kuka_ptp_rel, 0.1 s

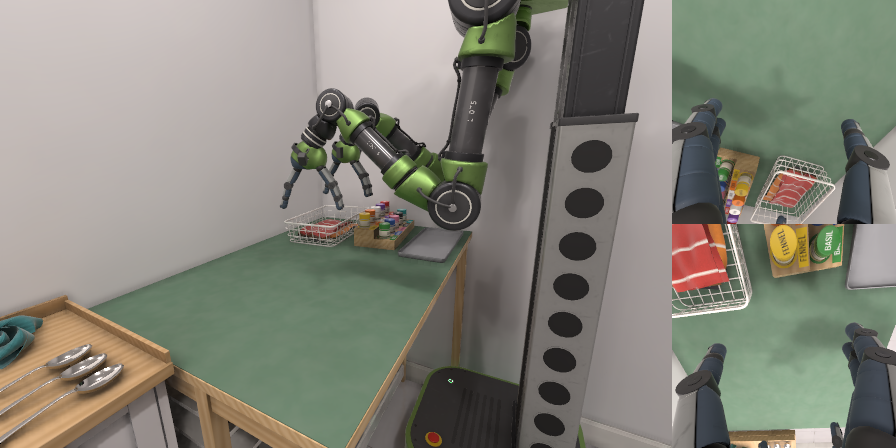R joints -42 15 115 -26 -97 -149, 462 63 989, 1 0 -100, -100 -2 -1, 126, tips 0 -75 145, 12 74 146, -12 74 146. L joints 5 -1 135 -8 -95 -171, 451 273 987, 0 0 -100, 95 32 0, 126, tips 0 75 146, 12 -74 147, -12 -74 147. Torso joints 632. Base. Camera 1 913 1127, 49 -83 -25, -86 -50 -4

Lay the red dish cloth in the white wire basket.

; hold
